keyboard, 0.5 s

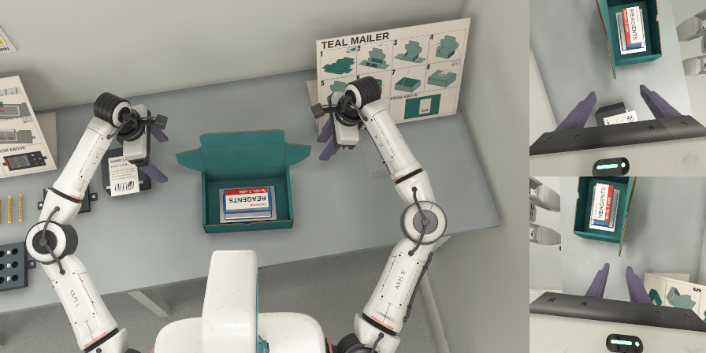R 149 1249 587, -23 97 -4, -7 3 100, 40. L -265 1249 558, 23 97 0, 7 -2 -100, 104. Base. Camera 1427, 0 93 38, 100 0 0

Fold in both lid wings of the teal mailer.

L> w1 x6
